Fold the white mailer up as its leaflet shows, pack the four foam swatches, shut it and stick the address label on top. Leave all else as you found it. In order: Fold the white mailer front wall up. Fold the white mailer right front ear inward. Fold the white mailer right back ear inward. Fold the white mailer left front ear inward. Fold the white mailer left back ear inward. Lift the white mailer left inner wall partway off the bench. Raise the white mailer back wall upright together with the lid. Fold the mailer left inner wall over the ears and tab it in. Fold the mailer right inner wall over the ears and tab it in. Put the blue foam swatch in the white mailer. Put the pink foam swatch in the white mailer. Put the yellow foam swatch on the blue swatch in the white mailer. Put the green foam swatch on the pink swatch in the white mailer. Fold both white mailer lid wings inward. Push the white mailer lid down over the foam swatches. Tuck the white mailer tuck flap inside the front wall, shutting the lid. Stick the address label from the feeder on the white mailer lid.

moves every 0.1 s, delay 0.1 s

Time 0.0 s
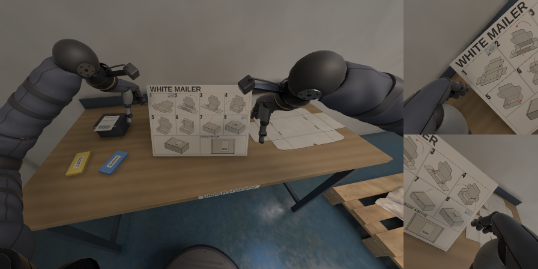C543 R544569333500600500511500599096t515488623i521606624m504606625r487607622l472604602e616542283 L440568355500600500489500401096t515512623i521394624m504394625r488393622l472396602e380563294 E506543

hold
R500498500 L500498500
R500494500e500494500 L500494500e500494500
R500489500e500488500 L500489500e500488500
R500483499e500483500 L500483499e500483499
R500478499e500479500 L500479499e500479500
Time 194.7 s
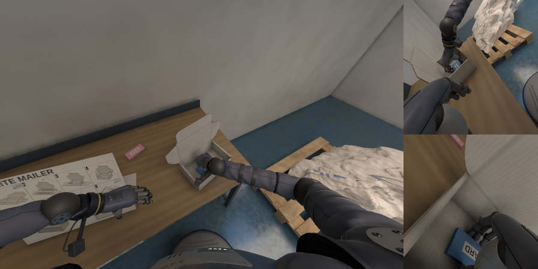C548 R502673341511598514435496576051t515514624i521579625m504580625r487574622l473576609e586613286 L436641283502600501413503450096t515510624i521398625m504396625r488396622l473399604e359555228 E494549

Rt500494500i500506500m500505500r500512500l500511500
Rm500504500
hold
hold
R500496500t500498500i500502500m500502500r500503500l500502499
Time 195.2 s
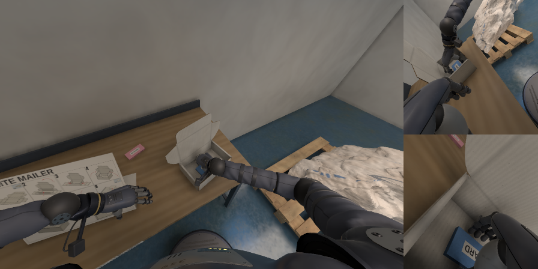C548 R502673341511598514435496576065t515507624i521586625m504586625r487587622l473589609e587613286 L436641283502600501413503450096t515510624i521398625m504396625r488396622l473399604e359555228 E494549

R500476500m500502500
R500453501
R500442500l499503499
R500445500e507482516
R500467500
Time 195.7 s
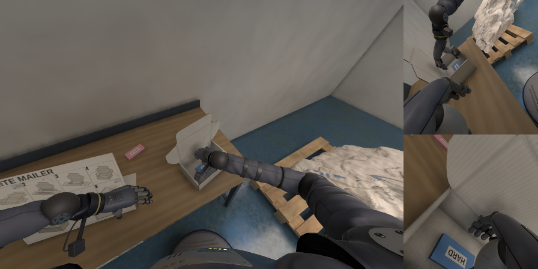C548 R502653341511598515435496576068t515505624i521588625m504588625r487589622l473588610e590606291 L436641283502600501413503450096t515510624i521398625m504396625r488396622l473399604e359556228 E494549

R500488500
hold
hold
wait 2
E506501
E525501
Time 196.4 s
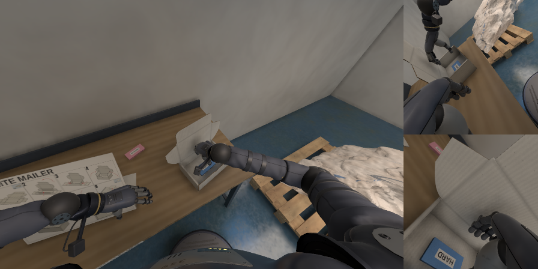C548 R502648341511598514435496576068t515505624i521588625m504588625r487589622l473588609e590605292 L436641283502600501413503450096t515510624i521398625m504396625r488396622l473399604e359555228 E494549

E554502
E587503
E617504
E640505
E653506
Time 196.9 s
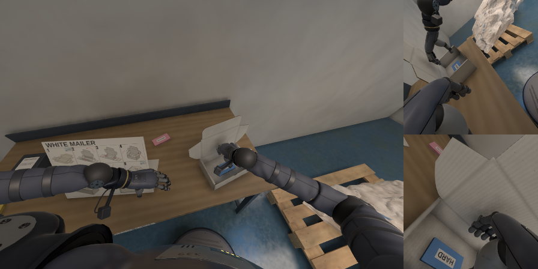C549 R543647332515598509469496595068t515505624i521588625m504588625r487589622l473588609e606605253 L460641303503600500401503487096t515510624i521398625m504396625r488396622l473399604e368555281 E517549

E657506
E651506
E635505
E610504
E578503
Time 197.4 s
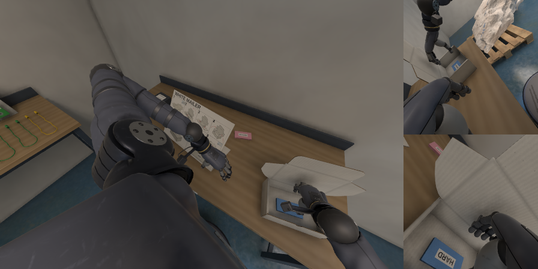C551 R599647276518598497541496591068t515505624i521588625m504588625r487589622l473588609e593604175 L518640310502600499417503556096t515510624i521398625m504396625r488396622l473399604e435555356 E559551

E545502
hold
hold
hold
hold
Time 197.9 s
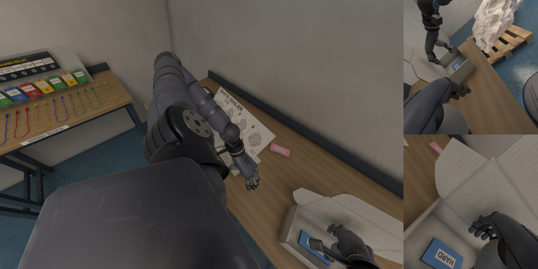C551 R608647247516598492564496577068t515505624i521588625m504588625r487589622l473588609e574604152 L539640302502600498436503577096t515510624i521398625m504396625r488396622l473399604e472554368 E575552

hold
hold
R500488477502501503500t500499500i500501500m500501500r500501500l499504499
R500476455504503506500
R501470444504505507500m500501500
R500470443504505507500
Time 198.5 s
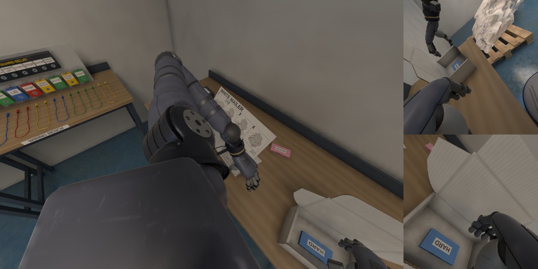C551 R607640235511599495566496575069t515505625i521589625m504589625r487590622l472591608e573600142 L539640302502600498436503577096t515510624i521398625m504396625r488396622l473399604e472554368 E575552

R501471444503506507500e484461448
R501472446502507506500e481457451
R502472446502508504500
R502473445502508503500
R502474444501509502500
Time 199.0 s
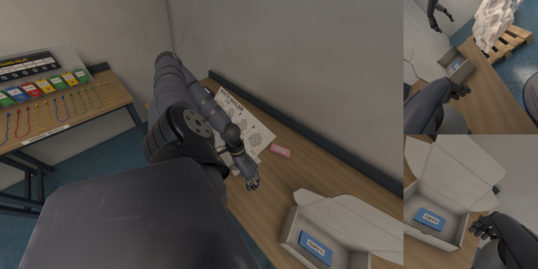C551 R607625205501600500575499566070t515504625i521589625m504589625r487590622l472592608e562579115 L539640302502600498436503577096t515510624i521398625m504396625r488396622l473399604e472554368 E575552

R502475444500510501500
R503475445500511500500
R503475445500511500500
R503475445499511500500
R503474444499511500500
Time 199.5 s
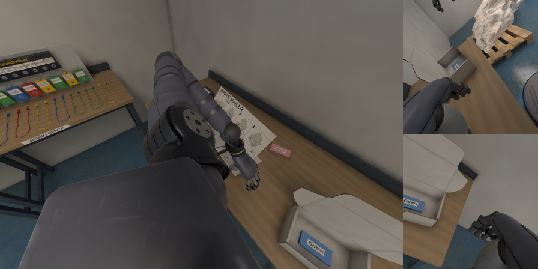C551 R608610173500600501588499548070t515504625i521589625m504589625r487590622l472592608e538545099 L539640302502600498436503577096t515510624i521398625m504396625r488396622l473399604e472554368 E575552

R503475444500511500500
R503475444500511500500e462463502
R503475444500511500500e465472504
R503475445500511501500
R503475445500511501500
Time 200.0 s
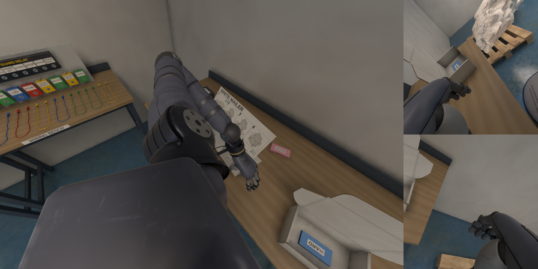C551 R609597145501600501595499531070t515504625i521589625m504589625r487590622l472592608e521527099 L539640302502600498436503577096t515510624i521398625m504396625r488396622l473399604e472554368 E575552

R503475445500511500500
R503475444499510500500
R502477448499510500500
R501486468
R501495489500502500500
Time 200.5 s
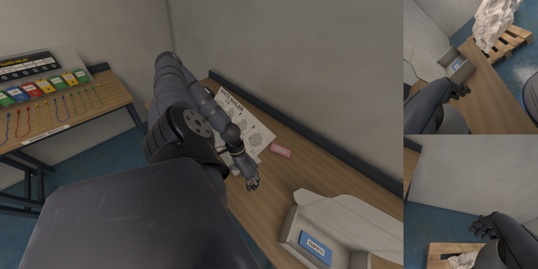C551 R610585117501600501599499512070t515504625i521589625m504589625r487590622l472592608e509522102 L539640302502600498436503577096t515510624i521398625m504396625r488396622l473399604e472554368 E575552

hold
hold
hold
hold
E493500
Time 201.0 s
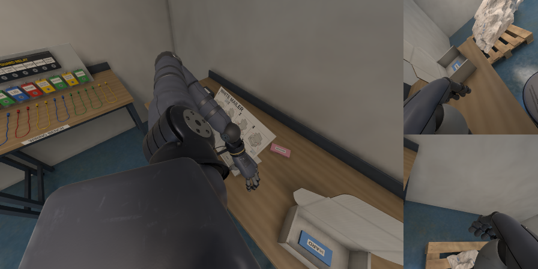C551 R611584116501600500599499512070t515504625i521589625m504589625r487590622l472592608e509522101 L539640302502600498436503577096t515510624i521398625m504396625r488396622l473399604e472554368 E575552

E475500
E447500
E415500
E386500
E363500
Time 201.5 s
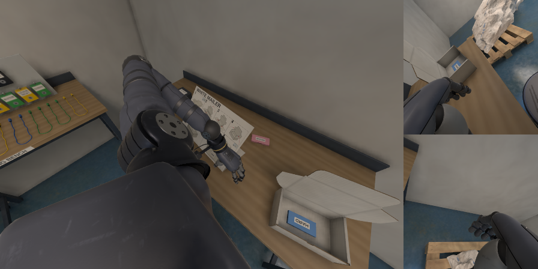C551 R640584156500600501591499542070t515504625i521589625m504589625r487590622l472592608e548522111 L516640311502600499416503554096t515510624i521398625m504396625r488396622l473399604e432554354 E557552

E347500
E340500
E342500
E354500
E374500
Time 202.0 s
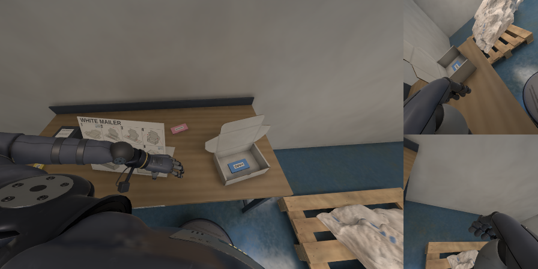C551 R654584273500600501538499593070t515504625i521589625m504589625r487590622l472592608e617522177 L457640302502600500402503482096t515510624i521398625m504396625r488396622l473399604e366554275 E514552

E401500
E434500
hold
hold
hold
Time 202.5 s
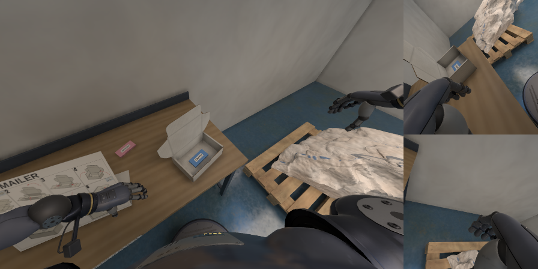C551 R622584335500600501495499600070t515504625i521589625m504589625r487590622l472592608e629522232 L431640278502600501419503442096t515510624i521398625m504396625r488396622l473399604e360554216 E489552

hold
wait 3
B500500502
B500500506
B500500513
B500500520
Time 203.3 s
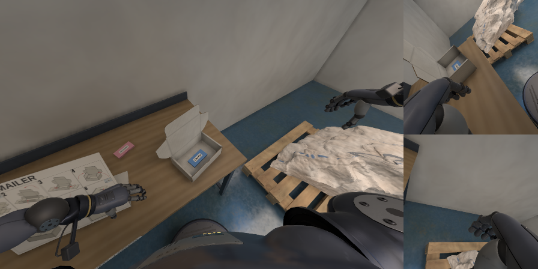C551 R621584336500600501494499600070t515504625i521589625m504589625r487590622l472592608e629522234 L431640277502600501419503441096t515510624i521398625m504396625r488396622l473399604e360554214 E488552

B500500527
B500500534
R499500500 B500500540
L499500499 B500500546
R499500501 B500500551
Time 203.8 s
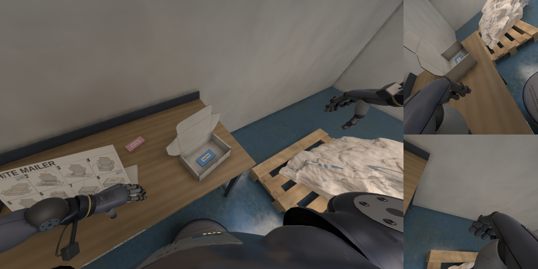C551 R621584336500600501495499600070t515504625i521589625m504589625r487590622l472592608e629522234 L431640277502600501419502441096t515510624i521398625m504396625r488396622l473399604e360554214 E488552

B500500557
R499499500 B500500561
B500500566
B500500570
B500500574
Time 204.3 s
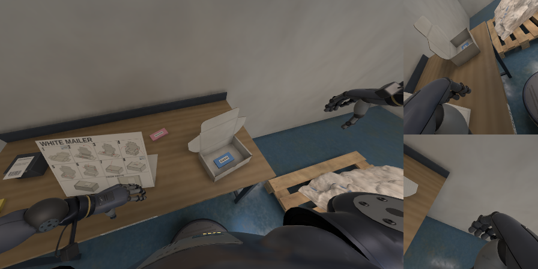C551 R621584336500600501494499600070t515504625i521589625m504589625r487590622l472592608e629522234 L431640277502600501419503441096t515510624i521398625m504396625r488396622l473399604e360554214 E488552

B500500577
B500500580
R499500501 B500500583
B500500584
R500500500 B500500585
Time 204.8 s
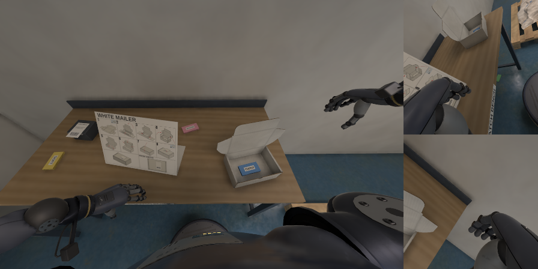C551 R620584337499600501494499600070t515504625i521589625m504589625r487590622l472592608e628522238 L431640277502600501419503441096t515510624i521398625m504396625r488396622l473399604e360554210 E488552

B500500586
B500500586
B500500585
B500500584
B500500583
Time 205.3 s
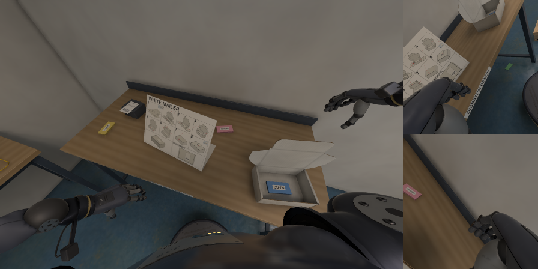C551 R621584337500600500494500600070t515504625i521589625m504589625r487590622l472592608e628522238 L431640277502600502419503441096t515510624i521398625m504396625r488396622l473399604e361554210 E488552

B500500580
B500500577
B500500574
B500500571
B500500566
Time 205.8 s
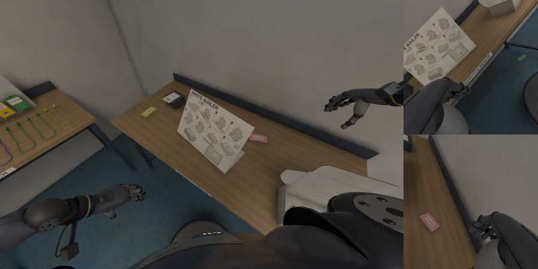C551 R621584337500600500494500600070t515504625i521589625m504589625r487590622l472592608e629522234 L431640277502600502419503441096t515510624i521398625m504396625r488396622l473399604e360554214 E488552

B500500562
R500500499 B500500557
B500500551
R501500499 B500500545
B500500539
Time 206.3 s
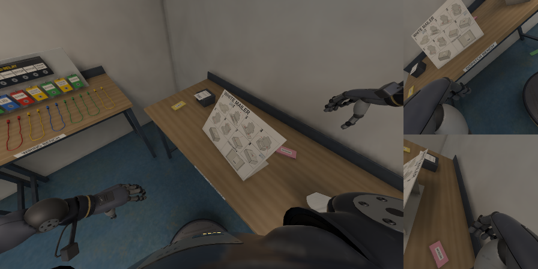C551 R620584336500600500494500600070t515504625i521589625m504589625r487590622l472592608e629522236 L431640277502600502419503441096t515510624i521398625m504396625r488396622l473399604e360554212 E488552

B500500533
B500500526
B500500520
R501500499 L501500500 B500500513
L501500501 B500500507
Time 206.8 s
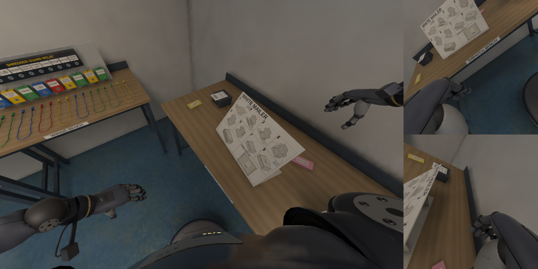C551 R621584336500600500494500600070t515504625i521589625m504589625r487590622l472592608e629522234 L431640277502600502419503441096t515510624i521398625m504396625r488396622l473399604e360554214 E488552

hold
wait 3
Lt500501500
Li500497499m500499500r500499499
Lt500502500m500498500r500498499l499497498
Li500497499r500497500
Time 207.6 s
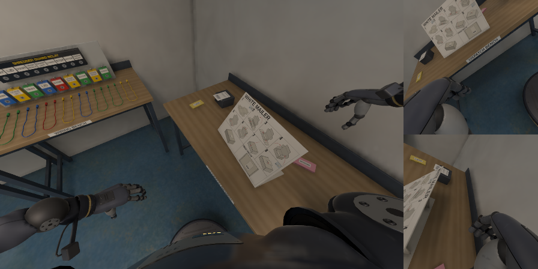C551 R621584336500600501494499600070t515504625i521589625m504589625r487590622l472592608e629522233 L431640277502600502419503441096t515511623i521396625m504395626r488396622l473399604e360555214 E488552

hold
hold
hold
R516503501500512500500 L500501509500490500500t500495502i500502501m500501500r500502500l500502501
R531506503500523500500 L500501518499480500500t500487502i500510501m500510500r500510500l500505503
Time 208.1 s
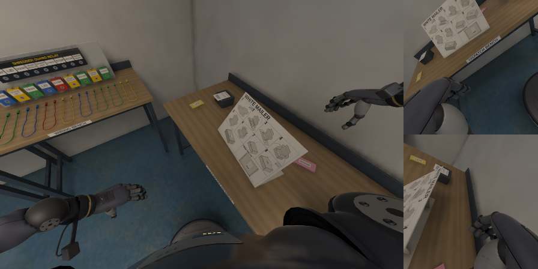C551 R623585336500600501501499600070t515504625i521589625m504589625r487590622l472592608e628521234 L431640279502600502422502437096t516511623i521395624m504394626r488393622l473400605e360555215 E488552

R537507503500528500500 L501500522499475500500t499486501i500511501m500511500r500512500l500505503
R537509504500528500500 L501500523500475500500i500512500m500511500r500511500l500504502
R537517503499528499500 L501500523500475500500t500501500i500501500m499500500
R534527502499526499500 L500501522500475500500t500497500i500503500m500503500r500505500l500502501
R525541501500520500500 L500500523500474500500t500499500i501500500m500500499
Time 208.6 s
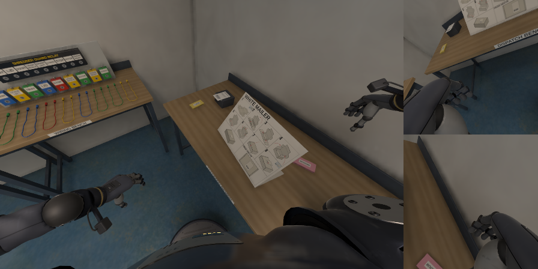C551 R641591337500600500546500589070t515504625i521589625m504589625r487590622l472592608e627515239 L431641289501600501454501411078t515499625i521407626m504405626r488407622l473406608e360561221 E488552

R514553499500512500500 L500500523500475500500t500494500i500503500m500502500
R505558498 L501500522500475500500
R500558497500502500500 L501501522500475500500
R498558497 L500501522499475500500t500502500i500501500m500503500
R497558498 L500501522499476501500t500499500i500501500m500501500e512524532
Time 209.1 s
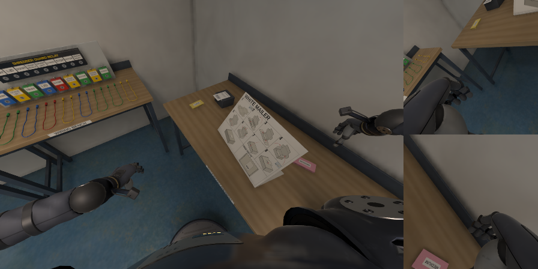C551 R646623336499600500559501581070t515504625i521589625m504589625r487590622l472592608e632528251 L431641303501600501504501400070t515494625i521410626m504407626r488410622l473408608e364576235 E488552

R497558498 L500501522500476501500t500498500i500502500
R498558498 L500501522500475501500t500502500i500501500m500502500
R498558497 L500501522499475500500t500499500i500502500
R498553497 L500500520499477500500t500503500i500499500
R499533498 L500500512500486501500
